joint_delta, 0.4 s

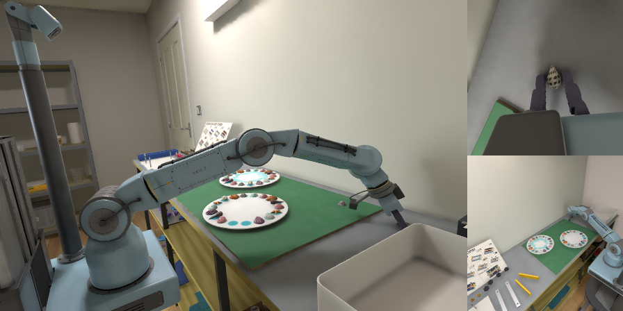R joints 18 67 -9 44 -22 51 20, 781 -322 856, 32 -37 -87, -75 -66 1, 25. Torso joints 466. Camera 58 -699 1221, 46 86 -20, 87 -49 -9

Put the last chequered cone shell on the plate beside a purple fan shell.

R500500500500500500500486
